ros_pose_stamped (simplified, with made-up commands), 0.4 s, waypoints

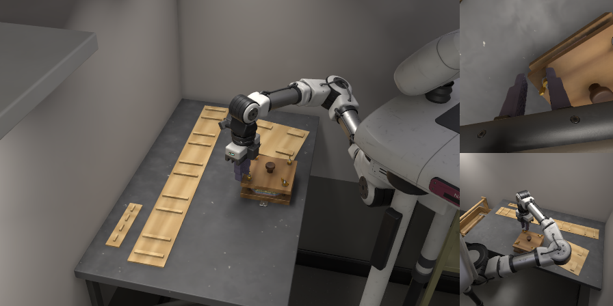R 584 189 82, 0 0 -100, 23 -97 0, 27. Base. Camera -222 960 987, 60 -53 -60, -66 -75 1
pose: {position: {x: 0.5838, y: 0.1895, z: 0.0816}, orientation: {x: 0.993, y: 0.115, z: 0.000, w: 0.002}}
gripper: {position: 0.0274}
base: {forward: 0.0000, left: 0.0000, turn_left: 0.000}

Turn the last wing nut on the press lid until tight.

pose: {position: {x: 0.5478, y: 0.1804, z: 0.0812}, orientation: {x: 0.981, y: 0.192, z: 0.002, w: 0.001}}
gripper: {position: 0.0279}
base: {forward: 0.0002, left: -0.0001, turn_left: 0.000}
